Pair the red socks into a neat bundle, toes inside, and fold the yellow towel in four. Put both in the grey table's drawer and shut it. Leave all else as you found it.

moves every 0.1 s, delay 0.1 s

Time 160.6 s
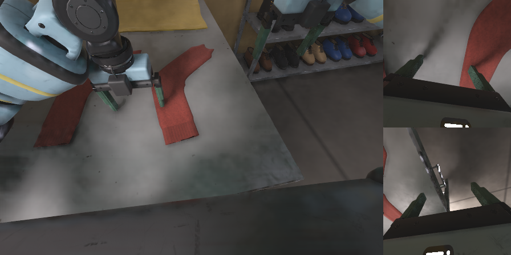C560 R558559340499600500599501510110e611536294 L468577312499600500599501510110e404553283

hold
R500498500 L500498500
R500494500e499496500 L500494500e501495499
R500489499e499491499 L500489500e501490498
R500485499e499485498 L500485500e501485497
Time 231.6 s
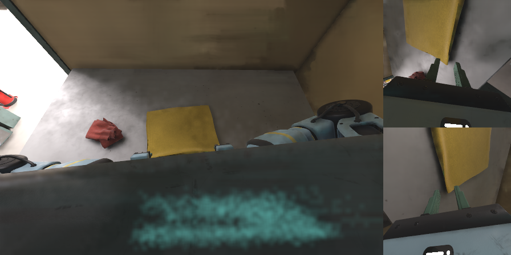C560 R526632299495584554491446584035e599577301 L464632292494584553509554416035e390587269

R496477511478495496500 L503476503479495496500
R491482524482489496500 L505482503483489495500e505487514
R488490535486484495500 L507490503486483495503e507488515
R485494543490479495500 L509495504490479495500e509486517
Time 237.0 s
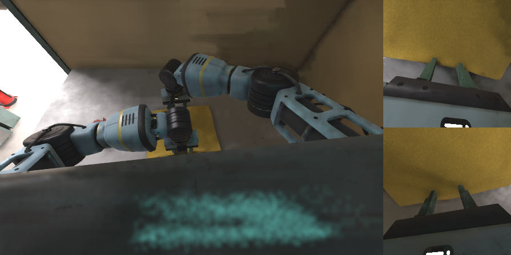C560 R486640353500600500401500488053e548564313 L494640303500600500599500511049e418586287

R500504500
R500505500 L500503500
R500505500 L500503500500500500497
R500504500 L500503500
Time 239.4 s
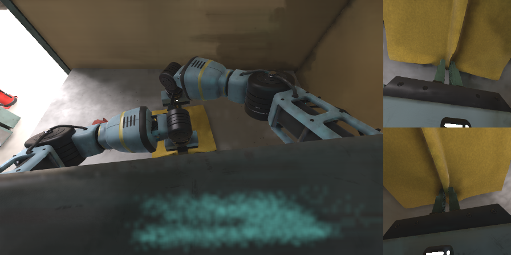C560 R486643353500600500401500488009e547566312 L494642304500600500599500512011e418587287

hold
hold
hold
hold
R501495501 L499495500
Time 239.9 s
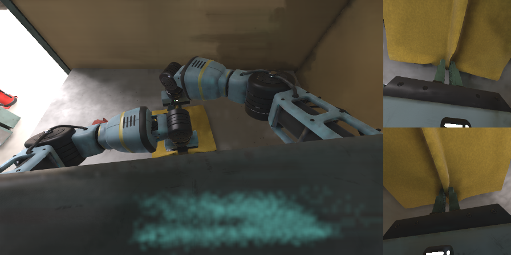C560 R486643353499600500401499488009e547566312 L494642304500600501599500512011e418587287

R501484501 L499484500
R501470501500499499500 L499471500499499500495
R501460500 L500461499
R500456500 L500456499e501479512
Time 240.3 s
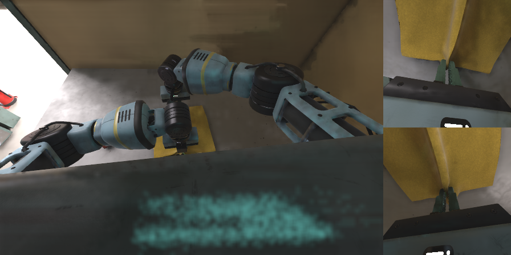C560 R486633353500600500401500487008e550562313 L493633303500600500599500513008e418585288

R501456500 L500457499e499469517
R503458500500503500500 L497459500499503500500e496464517
R508461500500507499500 L493462500499507500500e492462514
R511464500500512500500 L489464500500512500500e488462510
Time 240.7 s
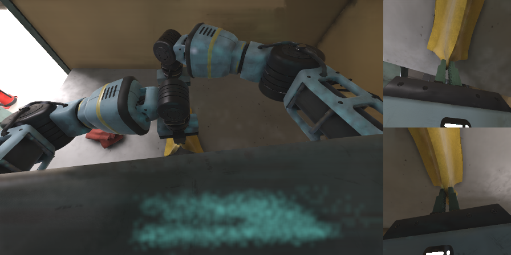C560 R487615353500600501400500490008e554553316 L492615303500600500600500510008e417573294

R514467500500516500500 L486467501500517500500e486461507
R517475503500519501500 L484475506499519501500e486469504
R517482507500520502500e517489502 L484482513500520502500
R518490510500522502500 L483490521500521502500
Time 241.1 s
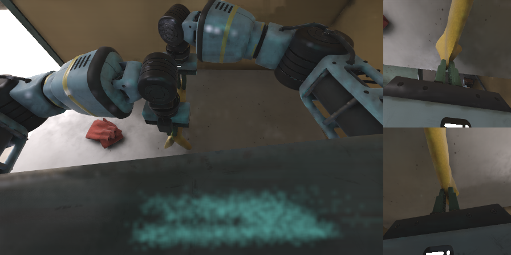C560 R494602354500600501401500515008e561546318 L486602305499600499599501485008e411557298

R517493511501522502500 L483494526501522502500
R518497511501522502500 L483497527501523503500
R517496511502522503500 L484496528502523503500
R516496510502523503500 L484496530502523502500
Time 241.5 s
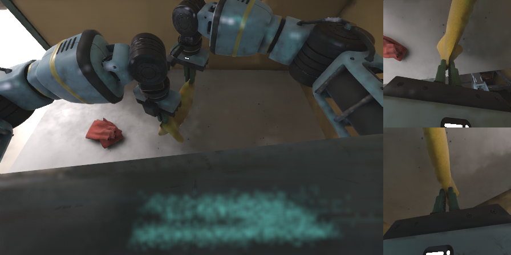C560 R501599359497600503411496546008e568544318 L479599316496600501588504454008e407552297

R515497508502522503500 L485497530502522502500
R514497508502522502500 L486497531502523502500
R513497507502522502500e513497499 L487497532502523502500
R513497506502522502500e513496499 L488496534502523502500
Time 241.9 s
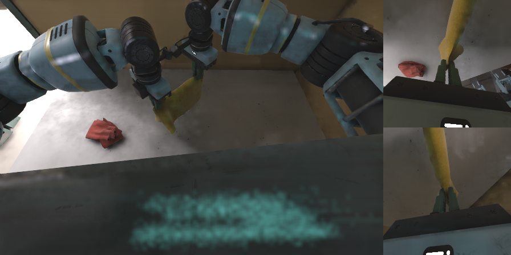C560 R508597363495600507432492573008e574544317 L473598330494600505568508427008e405549297

R511496504503522502500 L490497534503522502500
R510495503503522502500 L492496535503523502500
R508496503503522501500 L493497536503523501500
R507497503503523501500 L494496537503523501500
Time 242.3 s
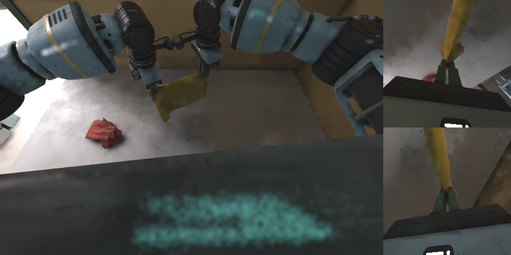C560 R513595364496599512459487590008e580543317 L469596345495599510540512409008e406546297

R506496502503522501500 L494496537503522501500
R504496501503522501500 L497497537503522501500
R502496502503522501500 L499497537504523500500
R501496501503522500500e496495500 L500497537504523500500
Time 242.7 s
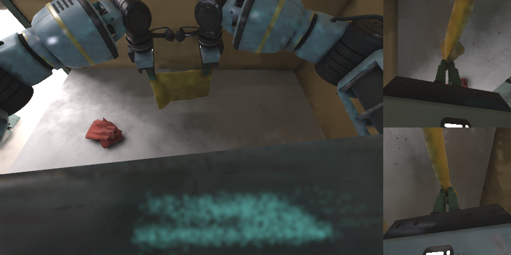C560 R515594365499599517492483598008e581543316 L467594361498599515508515402008e411545299

R500496501503522500500e495494501 L501497537503522500500
R500497501503518500500 L501497530502518500500
R501500500502513500500 L501500521502513500500
L501498511502507500500
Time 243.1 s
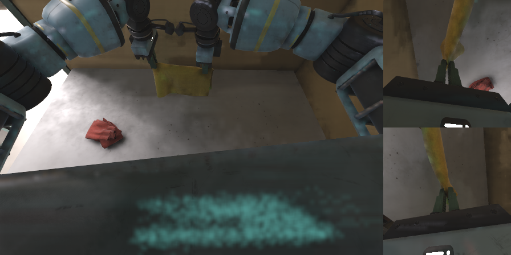C560 R515593365505598520520479596008e579541317 L467593375504598518480519404008e420544302

R500499499500502500500 L500500503
hold
hold
L500500500
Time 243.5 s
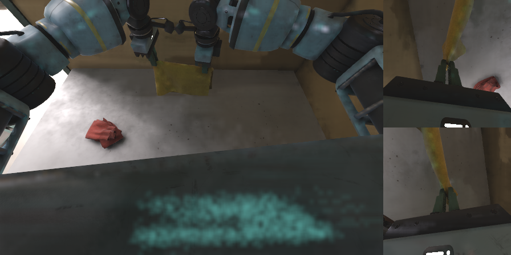C560 R515592365506598521523479595008e579541317 L467593377504598520476520405008e422543303

hold
hold
B499501501
B495505504
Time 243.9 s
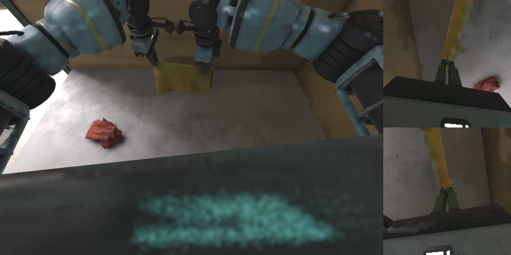C560 R515592365505598521523479595008e579541317 L467593377504598519476520405008e422543303

B488511509
B481517514
B474523518
B469527522
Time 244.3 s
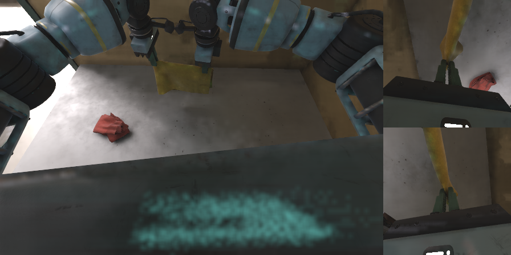C560 R515592365505598520523479595008e580541317 L467593377504598519476520405008e423543304

B465530525
B462532527
R500500500 B461534528
B461534528
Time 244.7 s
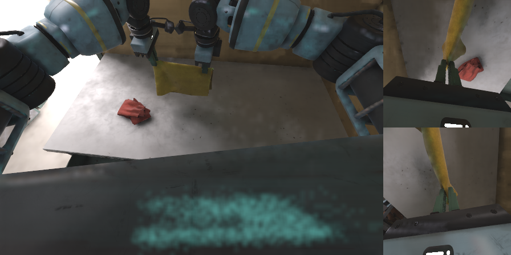C560 R515592365506598520523479595008e582541318 L467593377504598519476520405008e424543306

B463532526
B466530524
B471526521
B476521518
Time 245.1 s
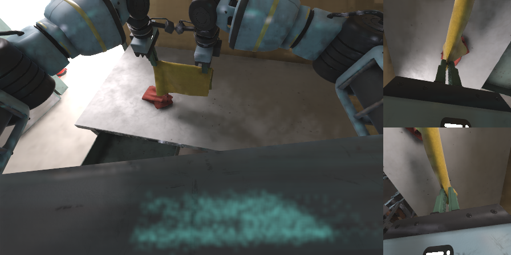C560 R515592365506598521523479595008e581541318 L468593377505598520476520405008e424543306

B482515513
B489509508
B496504503
B500504501
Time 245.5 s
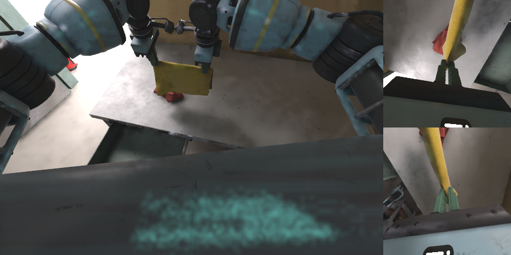C560 R515592365506598521524478595008e579541318 L468593378505598520476520405008e422544304

B501508500
B500514500
L497499499500499499500 B499520500
B498525500
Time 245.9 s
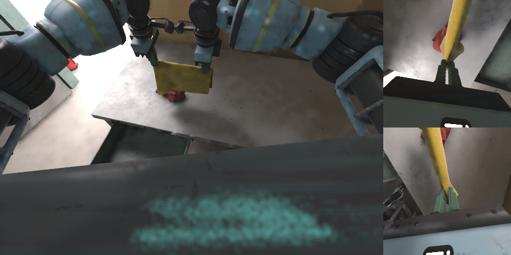C560 R515592365505598520524479595008e580541317 L467593377504598519476520405008e423543303

B498529500
B498532500
B498534500
B498535500
